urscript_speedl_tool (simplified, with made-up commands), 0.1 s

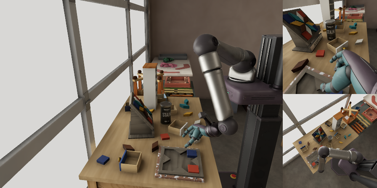R 198 566 836, -66 75 4, 5 -1 100, 47, tips 15 5 125, 15 89 125, 6 44 74, -10 41 64, -21 39 59. Base. Camera 628, -1 35 94, 100 4 0

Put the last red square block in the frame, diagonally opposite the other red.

speedl(in_tool([0.077, 0.195, 0.054, 0.22, -0.63, -0.25]), a=5)
rq_move(131)
set_thumb([0.000, 0.000, 0.000])
set_index([0.000, 0.000, 0.000])
set_middle([0.000, 0.000, 0.000])
set_ring([0.000, 0.000, 0.000])
set_little([0.000, 0.000, 0.000])
set_base([0.000, 0.000, 0.00])
